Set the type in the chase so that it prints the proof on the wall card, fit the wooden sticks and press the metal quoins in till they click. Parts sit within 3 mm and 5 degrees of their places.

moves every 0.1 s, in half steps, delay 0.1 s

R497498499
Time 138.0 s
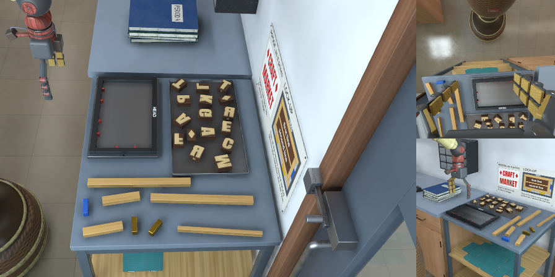C550 R412738491500600500494500600132e321615495

B502500500
B506500500
B512500500
B519501500
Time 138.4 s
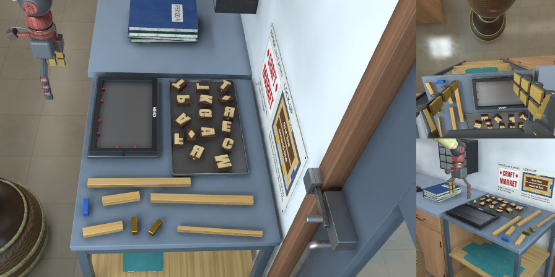C550 R413738491500600500494500600132e322615495

B525501500
B530501500
B535501500
B539501500
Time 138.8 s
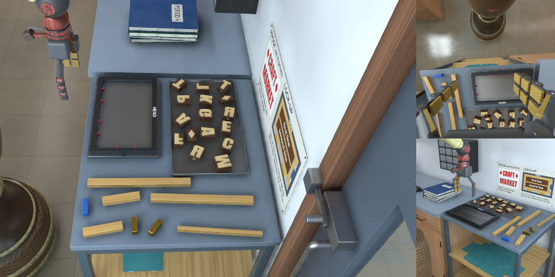C550 R425738492500600500494500600132e332615496

B542501500
B544502500
B545502500
R497496499 B544501500
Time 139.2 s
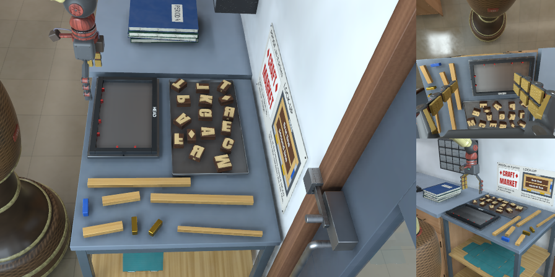C550 R442738493500600500494500600132e349615498

B543501500
B541501499
B538501499
B534501500
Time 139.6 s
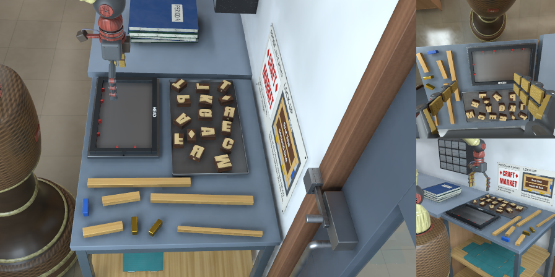C550 R459738495500600500494500600132e366615499

B529501500
B524501500
B518501500
B511501500
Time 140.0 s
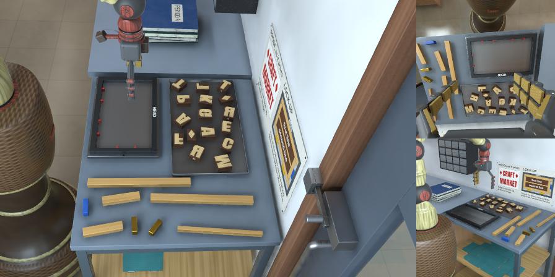C550 R470738496500600500494500600132e378615500

B505500500
hold
hold
hold
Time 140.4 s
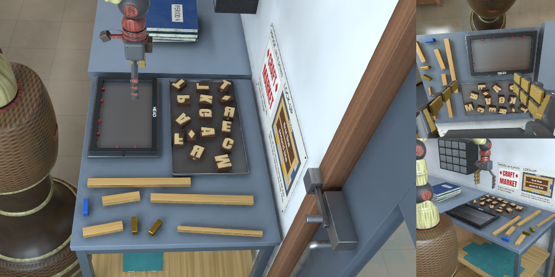C550 R472738496500600500494500600132e381615500

hold
hold
hold
hold
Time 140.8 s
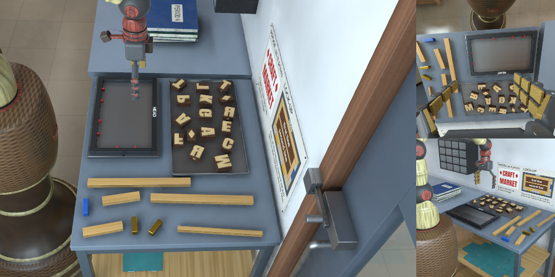C550 R472738496500600500494500600132e382615500

hold
hold
E500501
E504517
E510544
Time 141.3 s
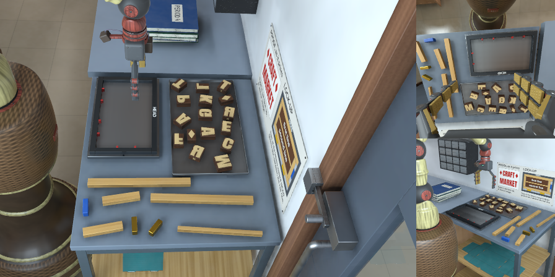C550 R472738496500600500494500600132e381615500

E516571
E518583
E515571
hold
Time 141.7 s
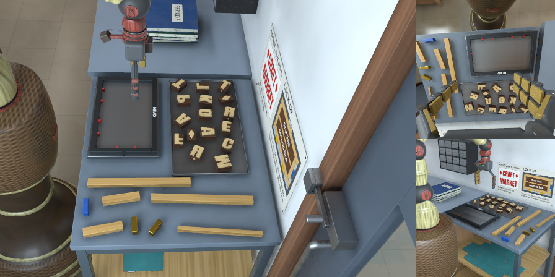C550 R472738496500600500494500600132e381615500

hold
hold
hold
hold
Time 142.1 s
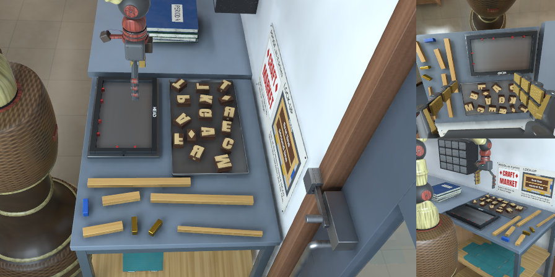C550 R472738496500600500494500600132e381615500

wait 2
R513504508500508500460
R532514518500518500460
R556528533500530500460
R575536543500538500500
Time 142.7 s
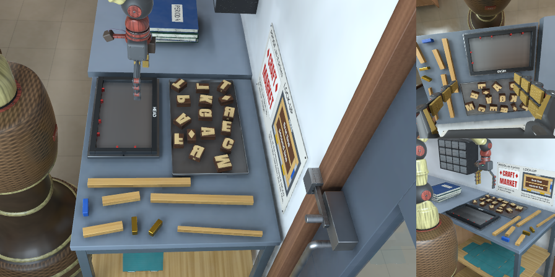C550 R475740498500600500500500600132e385616501

R589544551499544498460
R596546555501548497460
R598546558501550497460
R599546558501550497460
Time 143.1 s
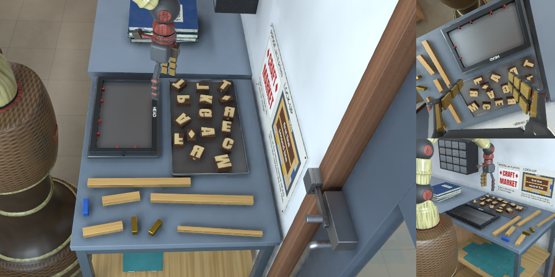C550 R493749508499600499530501595107e404623504

R599548558501550496460
R599548556501550496468
R599546556501550496500
R599546556501550497500
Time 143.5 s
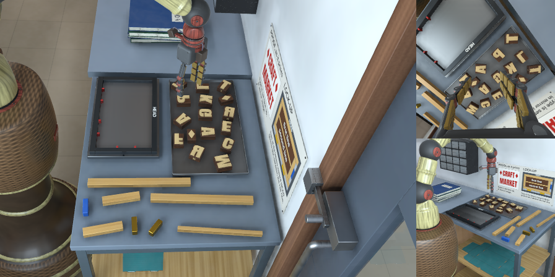C550 R514760520499600499562502578070e424636510

R599548556501550497500
R596548555501546496500
R583550549501534496500
R570548541502522495500
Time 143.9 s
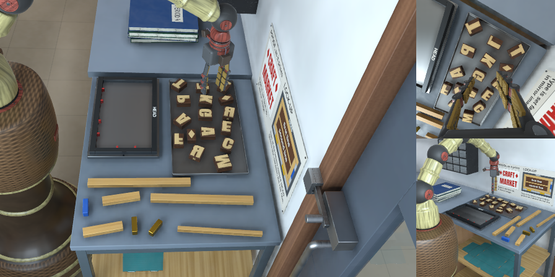C550 R534770532498600499585502552057e441653516

R553544528503512497500
R539534520
R523522511
R513510506
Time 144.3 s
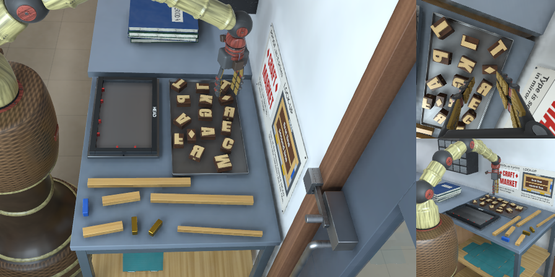C550 R546781539498600500590502543057e451669520

R505504502
hold
R500498500
R499498498
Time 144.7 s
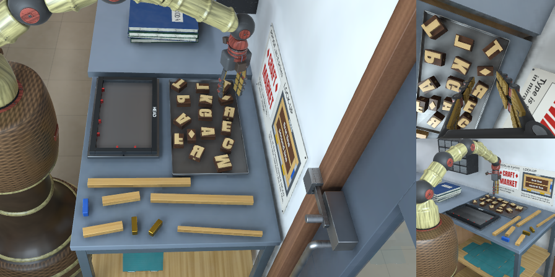C550 R548783540499600500590501543057e452671521

hold
hold
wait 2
R497494497
R494492496
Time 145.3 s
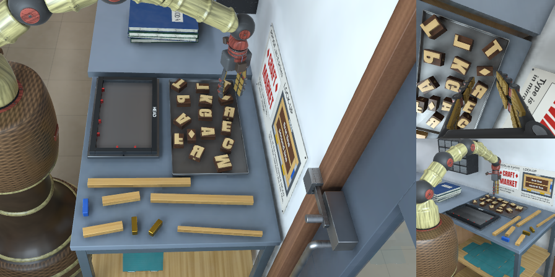C550 R549783540499600500590500543057e452672521

hold
hold
hold
R492508507500502500500
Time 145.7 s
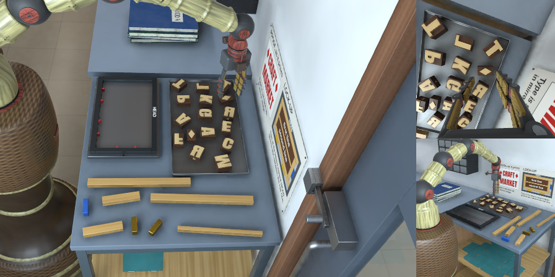C550 R548782540500600500590500543057e452671521

R488520515500504500500
R488530513500504500500
R492530507
R494528502
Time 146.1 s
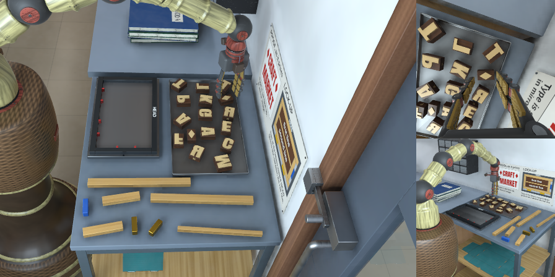C550 R547786542499600500591501541057e452672522

R497524499
R497512497
hold
hold
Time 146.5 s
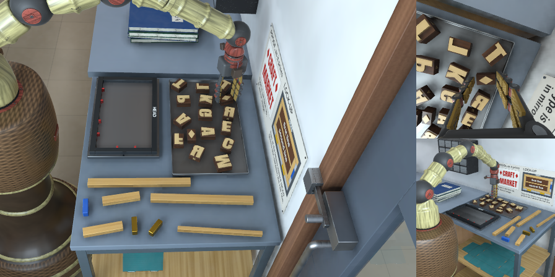C550 R547792543499600500591501541057e453675522

hold
hold
R499498498499502498483
hold
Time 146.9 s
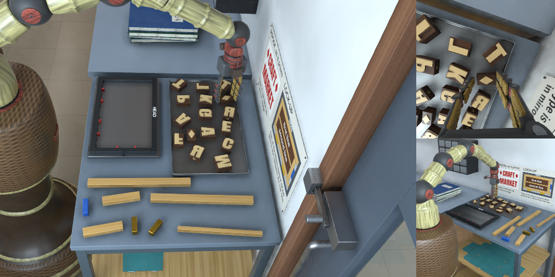C550 R546792543499600500591500541057e453675522

R497496499500500500500
hold
hold
hold
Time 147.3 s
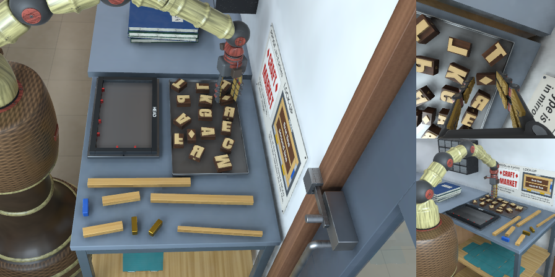C550 R547792543500600500591500540055e453675523

hold
hold
hold
hold
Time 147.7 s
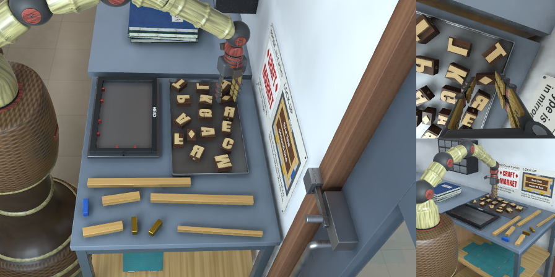C550 R547792543500600500591500540049e453675523

R497486497
R497466497
R489440498
R476422498500502500500
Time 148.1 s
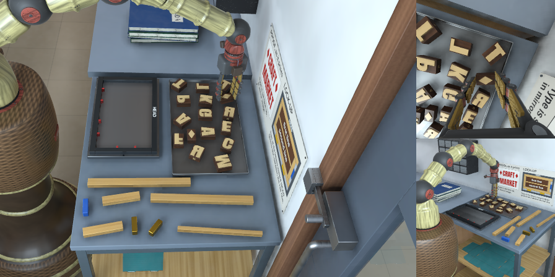C550 R547788543500600500591500540049e453673522

R447428500500506500500
R411450502500512500500
R384476504501514502500
R374488503501516502500
